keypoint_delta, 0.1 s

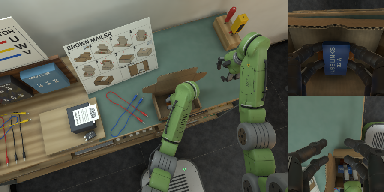R 366 872 400, -2 100 8, 26 9 -96, 30, tips 18 -23 147, 18 23 147, -18 23 146, -18 -23 146. L 167 1048 301, -3 99 10, -97 0 -26, 43, tips 18 29 146, 18 -29 146, -18 -29 146, -18 29 146. Base. Camera 1092, 0 95 31, 100 0 0

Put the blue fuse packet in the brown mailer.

R500500500499499504501500495t500499500i500501500m500501500r500499500 L500508500513499504486499497t500496500i500506499m500506499r500494499 B500500500
